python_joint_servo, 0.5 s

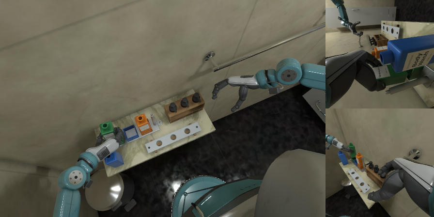R joints 32 70 -47 117 96 -36 16, 391 -189 186, -25 59 -77, 92 38 0, 67, tips 15 6 124, 21 88 125, 4 88 125. L joints 14 53 -25 101 97 -35 -115, 498 256 128, 77 -12 -62, 11 99 -6, 40, tips 4 -18 123, 22 -71 125, 5 -74 126. Torso joints 374. Base. Camera 192 111 859, 39 -11 -92, -44 -90 -7
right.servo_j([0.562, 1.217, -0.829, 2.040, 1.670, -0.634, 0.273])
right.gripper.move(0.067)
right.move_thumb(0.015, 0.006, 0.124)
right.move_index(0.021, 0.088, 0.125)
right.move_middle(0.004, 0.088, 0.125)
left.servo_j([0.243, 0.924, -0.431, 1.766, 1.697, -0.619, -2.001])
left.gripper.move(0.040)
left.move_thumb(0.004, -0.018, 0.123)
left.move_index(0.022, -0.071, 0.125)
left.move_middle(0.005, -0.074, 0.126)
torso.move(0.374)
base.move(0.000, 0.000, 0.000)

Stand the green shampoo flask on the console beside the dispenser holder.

right.servo_j([0.561, 1.218, -0.829, 2.041, 1.669, -0.633, 0.274])
left.servo_j([0.164, 0.902, -0.497, 1.966, 1.385, -0.445, -1.697])
left.gripper.move(0.024)
left.move_thumb(0.007, -0.042, 0.118)
left.move_index(0.021, -0.057, 0.122)
left.move_middle(0.005, -0.066, 0.124)
